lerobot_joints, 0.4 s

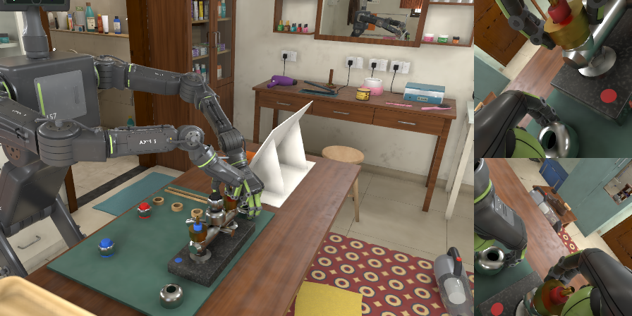R joints 80 3 -86 55 63 -52 29, 640 70 118, 1 2 -100, 87 49 2, 35, tips 10 23 123, 25 73 126, 6 74 126, -10 41 57, -22 41 51. L joints 82 34 -107 69 78 -32 21, 634 185 26, -1 -1 -100, -92 40 1, 47, tips 15 -15 124, 24 -77 125, 7 -78 125, -10 -43 56, -22 -42 51. Torso joints 445. Base. Camera 1076 -746 652, -42 82 -40, 88 46 3
{"right_j1.pos": 80.3, "right_j2.pos": 3.3, "right_j3.pos": -86.0, "right_j4.pos": 55.1, "right_j5.pos": 63.4, "right_j6.pos": -52.2, "right_j7.pos": 28.9, "right_grip.pos": 37, "right_thumb_x.pos": 10.4, "right_thumb_y.pos": 23.3, "right_thumb_z.pos": 123.4, "right_index_x.pos": 25.4, "right_index_y.pos": 73.0, "right_index_z.pos": 125.6, "right_middle_x.pos": 5.7, "right_middle_y.pos": 73.9, "right_middle_z.pos": 125.7, "right_ring_x.pos": -10.2, "right_ring_y.pos": 41.3, "right_ring_z.pos": 56.7, "right_little_x.pos": -21.6, "right_little_y.pos": 41.4, "right_little_z.pos": 51.2, "left_j1.pos": 81.5, "left_j2.pos": 34.0, "left_j3.pos": -106.8, "left_j4.pos": 68.7, "left_j5.pos": 78.2, "left_j6.pos": -31.8, "left_j7.pos": 20.8, "left_grip.pos": 49, "left_thumb_x.pos": 15.0, "left_thumb_y.pos": -15.5, "left_thumb_z.pos": 124.3, "left_index_x.pos": 24.1, "left_index_y.pos": -77.5, "left_index_z.pos": 125.1, "left_middle_x.pos": 6.6, "left_middle_y.pos": -77.6, "left_middle_z.pos": 125.3, "left_ring_x.pos": -10.4, "left_ring_y.pos": -42.7, "left_ring_z.pos": 56.2, "left_little_x.pos": -21.8, "left_little_y.pos": -41.8, "left_little_z.pos": 50.8, "t1.pos": 444.6, "forward.pos": 0.0, "left.pos": 0.0, "turn_left.pos": 0.0}

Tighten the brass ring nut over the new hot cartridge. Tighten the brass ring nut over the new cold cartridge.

{"right_j1.pos": 80.7, "right_j2.pos": 3.3, "right_j3.pos": -86.6, "right_j4.pos": 56.1, "right_j5.pos": 60.7, "right_j6.pos": -54.2, "right_j7.pos": 35.1, "right_grip.pos": 20, "right_thumb_x.pos": 26.6, "right_thumb_y.pos": 55.3, "right_thumb_z.pos": 112.5, "right_index_x.pos": 21.2, "right_index_y.pos": 51.0, "right_index_z.pos": 119.6, "right_middle_x.pos": 5.0, "right_middle_y.pos": 51.4, "right_middle_z.pos": 117.4, "right_ring_x.pos": -10.4, "right_ring_y.pos": 42.6, "right_ring_z.pos": 56.0, "right_little_x.pos": -21.2, "right_little_y.pos": 41.4, "right_little_z.pos": 51.0, "left_j1.pos": 81.3, "left_j2.pos": 34.0, "left_j3.pos": -107.0, "left_j4.pos": 68.6, "left_j5.pos": 77.9, "left_j6.pos": -31.6, "left_j7.pos": 21.0, "left_grip.pos": 33, "left_thumb_x.pos": 16.4, "left_thumb_y.pos": -30.6, "left_thumb_z.pos": 122.3, "left_index_x.pos": 23.0, "left_index_y.pos": -70.1, "left_index_z.pos": 124.2, "left_middle_x.pos": 6.6, "left_middle_y.pos": -71.1, "left_middle_z.pos": 124.2, "left_ring_x.pos": -10.6, "left_ring_y.pos": -42.9, "left_ring_z.pos": 56.0, "left_little_x.pos": -21.4, "left_little_y.pos": -41.8, "left_little_z.pos": 50.7, "t1.pos": 444.5, "forward.pos": 0.0, "left.pos": 0.0, "turn_left.pos": 0.0}
